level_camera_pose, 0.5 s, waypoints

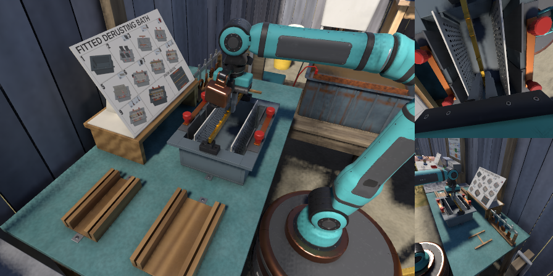R 76 464 699, -1 100 -2, 91 0 -41, 8. Base. Camera 639, 0 65 76, 100 0 0
R519616425499600498591500459008 B500500500

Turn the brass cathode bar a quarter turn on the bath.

R518618425500600499591500459000
